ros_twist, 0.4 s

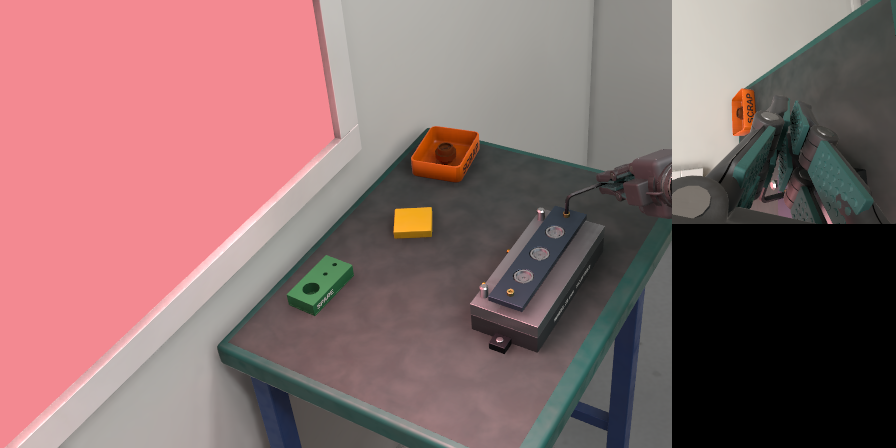R 679 -161 909, 79 -35 -50, -46 19 -87, 4. Camera 120 808 1746, 61 -49 -62, -69 -71 -13

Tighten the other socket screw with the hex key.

twist: {linear: {x: 0.000, y: -0.001, z: 0.055}, angular: {x: 0.01, y: 0.01, z: 0.01}}
gripper: {position: 0.000}
